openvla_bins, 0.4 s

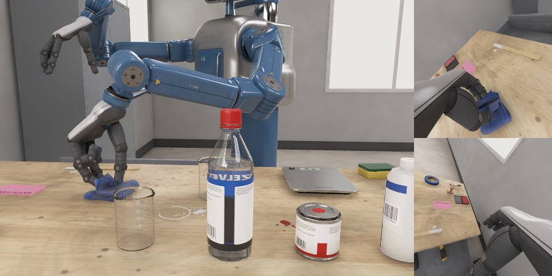R -489 -252 1232, 0 98 18, -77 12 -62, 136, tips 21 -15 175, 30 148 177, 6 149 178, -18 150 173, -40 147 146. L -251 98 856, 16 98 12, 95 -12 -30, 34, tips 22 -39 176, 33 -94 178, 9 -94 178, -14 -57 94, -30 -55 85. Camera 1199, 0 -98 -18

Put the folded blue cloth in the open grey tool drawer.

128 128 128 128 128 128 255 128 128 128 128 128 128 128 128 128 128 128 128 128 128 128 129 126 127 128 128 128 92 128 135 128 128 122 128 128 121 128 128 128 128 128 128 128
